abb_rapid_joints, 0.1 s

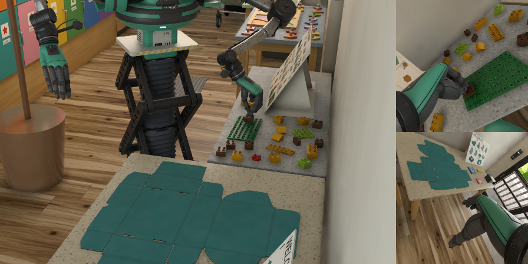R joints 16 138 -53 129 -24 5 141, 329 -461 241, 0 0 -100, 100 0 0, 96, tips 15 -12 123, 21 106 124, 4 106 125, -13 107 122, -28 104 102. L joints 56 57 -97 125 19 -94 127, 348 222 46, 0 -1 -100, -68 -73 0, 0, tips 15 -44 124, 24 -51 125, 6 -50 124, -10 -40 64, -21 -39 58. Torso joints 312. Base. Camera 1891 -763 843, -81 40 -44, 44 90 2
T_ROB_R: MoveAbsJ [15.7,138.3,-52.7,128.5,-24.0,4.6,140.9], vmax, fine, tool0;
T_ROB_R: g_MoveTo 96.0;
T_ROB_R: Set_thumb [14.9,-12.0,123.1];
T_ROB_R: Set_index [21.1,105.6,124.2];
T_ROB_R: Set_middle [3.9,106.3,125.3];
T_ROB_R: Set_ring [-12.6,106.7,121.6];
T_ROB_R: Set_little [-28.2,104.4,102.2];
T_ROB_L: MoveAbsJ [56.3,57.0,-97.4,125.4,19.3,-94.0,127.3], vmax, fine, tool0;
T_ROB_L: g_MoveTo 0.0;
T_ROB_L: Set_thumb [15.2,-44.1,123.5];
T_ROB_L: Set_index [23.6,-50.6,125.1];
T_ROB_L: Set_middle [6.0,-50.0,124.2];
T_ROB_L: Set_ring [-9.9,-40.3,64.3];
T_ROB_L: Set_little [-21.5,-39.3,57.7];
Set_torso [311.7];
Set_base [0.0,0.0,0.0];

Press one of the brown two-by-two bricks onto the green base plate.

T_ROB_R: MoveAbsJ [15.5,138.5,-52.4,128.5,-23.9,4.7,141.1], vmax, fine, tool0;
T_ROB_L: MoveAbsJ [56.5,56.0,-99.0,123.8,18.8,-93.0,128.4], vmax, fine, tool0;
T_ROB_L: Set_thumb [16.2,-50.1,121.5];
T_ROB_L: Set_index [22.5,-46.6,124.0];
T_ROB_L: Set_middle [6.0,-48.0,123.2];
T_ROB_L: Set_ring [-9.9,-40.3,61.3];
T_ROB_L: Set_little [-20.5,-40.3,54.7];
Set_torso [310.5];
Set_base [0.0,0.1,0.0];
